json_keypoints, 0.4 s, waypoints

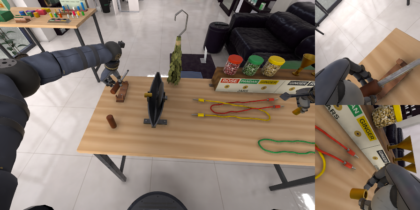R 512 -650 114, -16 -45 -88, 96 -29 -2, 8, tips 15 30 124, 16 63 125, 6 44 68, -10 40 60, -21 40 54. L 673 229 101, 1 -28 -96, -23 -93 27, 23, tips 15 -26 124, 24 -64 126, 5 -65 125, -10 -41 58, -21 -40 53. Base. Camera 127 1 589, 64 1 -77, 1 -100 0
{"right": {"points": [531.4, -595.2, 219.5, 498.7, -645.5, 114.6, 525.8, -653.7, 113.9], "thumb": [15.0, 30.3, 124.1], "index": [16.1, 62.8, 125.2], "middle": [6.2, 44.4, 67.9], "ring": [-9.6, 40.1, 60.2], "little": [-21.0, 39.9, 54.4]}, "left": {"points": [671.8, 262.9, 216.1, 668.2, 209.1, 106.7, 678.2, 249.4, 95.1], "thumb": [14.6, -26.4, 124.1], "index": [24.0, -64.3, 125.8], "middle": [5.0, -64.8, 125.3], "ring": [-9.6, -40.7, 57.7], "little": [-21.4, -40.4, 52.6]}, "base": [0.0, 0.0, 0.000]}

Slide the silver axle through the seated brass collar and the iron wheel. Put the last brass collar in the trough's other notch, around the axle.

{"right": {"points": [539.1, -525.0, 240.3, 511.2, -546.6, 125.2, 530.3, -552.2, 123.3], "thumb": [16.5, 47.3, 118.7], "index": [18.1, 45.9, 119.2], "middle": [6.2, 44.3, 65.3], "ring": [-9.7, 40.6, 57.5], "little": [-20.9, 40.5, 52.6]}, "left": {"points": [664.9, 269.2, 220.0, 645.9, 222.3, 110.2, 660.4, 245.6, 101.5], "thumb": [18.9, -63.2, 108.1], "index": [20.7, -43.0, 117.8], "middle": [5.5, -46.6, 117.1], "ring": [-9.7, -41.1, 57.1], "little": [-21.3, -41.4, 51.3]}}
